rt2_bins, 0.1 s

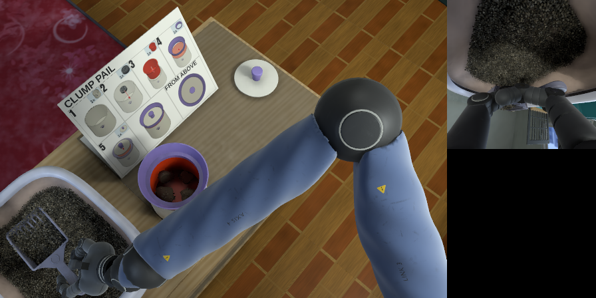R 785 154 150, 55 43 -71, -67 74 -7, 0, tips 0 -2 164, 15 -23 124, -15 32 178. Base. Camera 444 -28 1173, 30 -26 -92, -65 -76 0

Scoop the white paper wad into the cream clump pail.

0 128 128 128 128 128 128 255 128 128 128 128 128 128 128 128 128 128 128 128
